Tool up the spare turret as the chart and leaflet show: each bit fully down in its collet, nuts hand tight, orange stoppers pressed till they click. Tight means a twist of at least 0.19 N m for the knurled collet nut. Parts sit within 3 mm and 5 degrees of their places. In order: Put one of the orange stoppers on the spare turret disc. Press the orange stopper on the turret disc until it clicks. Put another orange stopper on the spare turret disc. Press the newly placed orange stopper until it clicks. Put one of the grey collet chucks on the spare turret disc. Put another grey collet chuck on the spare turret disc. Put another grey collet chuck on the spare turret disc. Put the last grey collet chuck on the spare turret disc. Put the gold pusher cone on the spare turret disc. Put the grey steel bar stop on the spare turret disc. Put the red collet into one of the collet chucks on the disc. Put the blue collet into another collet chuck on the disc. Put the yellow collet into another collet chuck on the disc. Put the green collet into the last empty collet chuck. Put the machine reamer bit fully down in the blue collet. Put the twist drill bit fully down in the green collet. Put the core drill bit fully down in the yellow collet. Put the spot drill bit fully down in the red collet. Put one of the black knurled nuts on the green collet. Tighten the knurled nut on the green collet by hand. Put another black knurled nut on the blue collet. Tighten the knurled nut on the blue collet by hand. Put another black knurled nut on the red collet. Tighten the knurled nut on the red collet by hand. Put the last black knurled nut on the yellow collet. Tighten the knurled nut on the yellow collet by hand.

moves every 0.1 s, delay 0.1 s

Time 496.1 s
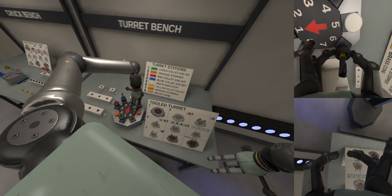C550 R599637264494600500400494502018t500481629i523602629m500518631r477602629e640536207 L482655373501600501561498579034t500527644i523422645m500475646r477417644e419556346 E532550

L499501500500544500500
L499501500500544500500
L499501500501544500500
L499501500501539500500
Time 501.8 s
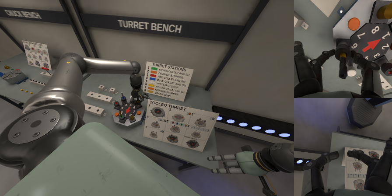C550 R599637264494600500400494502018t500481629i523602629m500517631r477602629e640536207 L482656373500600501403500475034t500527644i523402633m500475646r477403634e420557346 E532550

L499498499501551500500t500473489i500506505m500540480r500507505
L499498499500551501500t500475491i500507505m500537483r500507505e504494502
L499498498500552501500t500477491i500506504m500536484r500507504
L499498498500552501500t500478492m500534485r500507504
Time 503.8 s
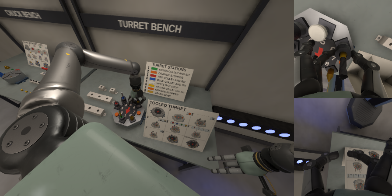C550 R599637263494600500400494502018t500481629i523602629m500517631r477602629e640536207 L482656373501600501600499504035t500528645i523422645m500475646r477422645e422547347 E532550

Lt500490497m500516495
L499498498500499500500t500501500m500501500
L499498498500496500500m500499500
L500499498500491500500
L500499499500475500500t500499500m500499500
L500499500500458500500t500500499m500499500
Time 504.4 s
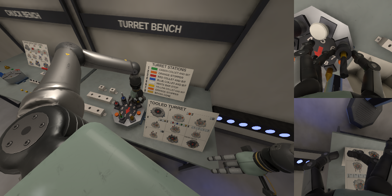C550 R599637264494600500400494502018t500481629i523602629m500517631r477602629e640536207 L482656373501600501599499515039t500530645i523422645m500473647r477422645e422548347 E532550

L499499500500450500500t500503500m500496500e500503501
L499499499500449500500
L500499499501448500500t500503500m500498500
L500499499501449500500t500501500i500492496m500499500r500492496
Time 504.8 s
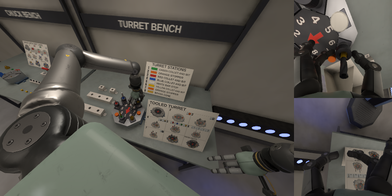C550 R599637264494600500400494502018t500481629i523602629m500517631r477602629e640536207 L482656373501600501562499578045t500532645i523422645m500470647r477422645e421550347 E532550

L500499499500450499500i500484491r500486492
L499499499500449499500i500483490r500486492e501504501
L499499499500449500500i500485490r500487492
L501499499500449500500i500490493r500490493
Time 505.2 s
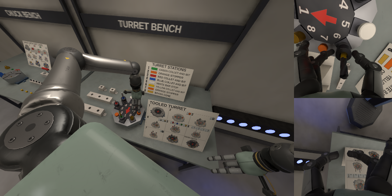C550 R599637264494600500400494502018t500481629i523602629m500518631r477602629e640536207 L482656373501600501500499600046t500533645i523409638m500470647r477411639e420552346 E532550

L500500499500449500500i500493495r500491493
L499499500500449499500
L499499500500449499500e502503501
L500499499500449500500i500498498
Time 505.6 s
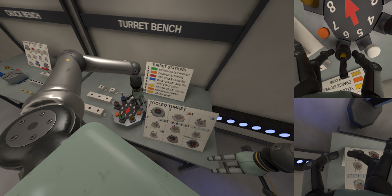C550 R599637264494600500400494502018t500481629i523602629m500517631r477602629e640536207 L482656373500600501431499572046t500533645i523399631m500470647r477399631e419555346 E532550

L500499499500449500500r500499499
L500499499500449500500
L500499499501449500500
L500499499501449500500e503503501
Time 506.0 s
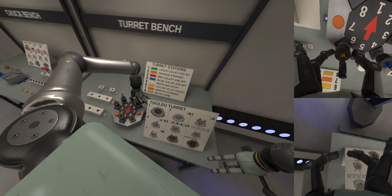C550 R599637264494600500400494502018t500481629i523602629m500517631r477602629e640536207 L482656373500600501400500494046t500533645i523399631m500470647r477398629e420557346 E532550

L499499499500450499500
L500499499500449499500
L499500499500449500500
L500499499500452500500e503503501
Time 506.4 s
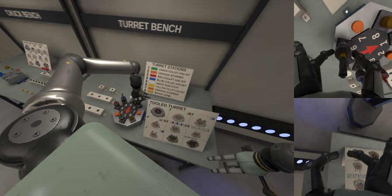C550 R599637264494600500400494502018t500481629i523602629m500518631r477602629e640536207 L482656373500600501425500434046t500533645i523399631m500470647r477398629e419558346 E532550

L500499499500471499500
L500499499500489499500
hold
hold
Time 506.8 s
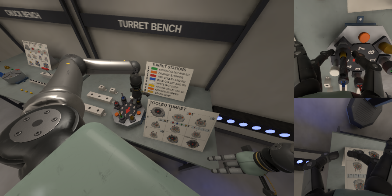C550 R599637264494600500400494502018t500481629i523602629m500517631r477602629e640536207 L482656373500600500463500407046t500533645i523399631m500470647r477398629e419559345 E532550

L500499499501501500500t500498500i500498498m500502500
L500499499501502500500t500495500m500505500
L500499499500504500500m500505500
L500499499500509500500t500495500m500505500
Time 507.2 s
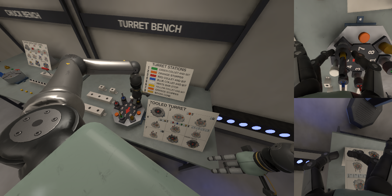C550 R599636264494600500400494502018t500481629i523602629m500518631r477602629e640536207 L482656373500600501461501408041t500531645i523400631m500472647r477398629e419559345 E532550

L499499499500525501500t500499500m500501500
L499499499500542501500t500488497i500499499m500519494r500503502
L500499499500550500500t500477492i500502502m500535485r500506505e503493502
L500499498500552500500t500471488i500505504m500542478r500506505
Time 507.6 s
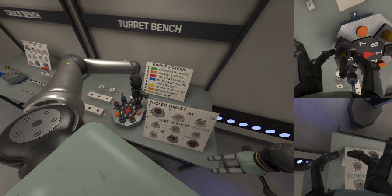C550 R599637264494600500400494502018t500481629i523602629m500518631r477602629e640536207 L482656373500600501432500427037t500528645i523400632m500474647r477398630e419558345 E532550

L500498498500551500500t500474490i500507505m500539481r500506505
L500498499500551501500t500475491i500507505m500537483r500506505
L499498499500551501500t500477491i500507505m500535484r500507505
L499498499500552501500t500478492i500507504m500534485r500507504
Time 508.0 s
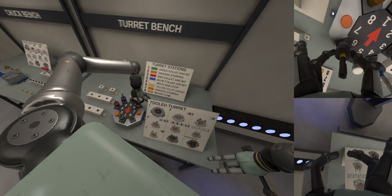C550 R599636263494600500400494502018t500481629i523602629m500517631r477602629e640536207 L482656373500600501400500495034t500527644i523407637m500475646r477406636e420556346 E532550

L499498499500550500500t500479493i500506504m500533486r500507504e502493501
L500498498500551500500i500504502m500532487r500507504
L499498498500552501500t500480493i500504502r500507504
L499498499500551501500m500531487r500507504
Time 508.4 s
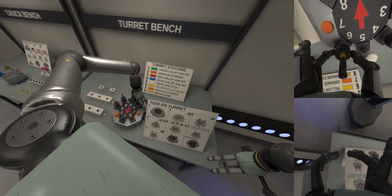C550 R599637263494600500400494502018t500481629i523602629m500518631r477602629e640536207 L482656373501600501432499573035t500527644i523415642m500475646r477415642e420554346 E532550

L499498499500551500500i500504502r500506503e502494501
L500498499501550500500
L499498499501550500500
L499498499500551500500i500502501e504493502
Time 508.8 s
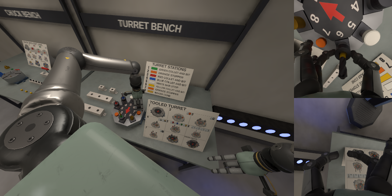C550 R599636263493600500400493502018t500481629i523602629m500517631r477602629e640536207 L482655373501600501492499600035t500527644i523419644m500475646r477421645e420552346 E532550

L499498499500552501500
L500498500501551501500
L500498500501551500500
L500498499500552500500
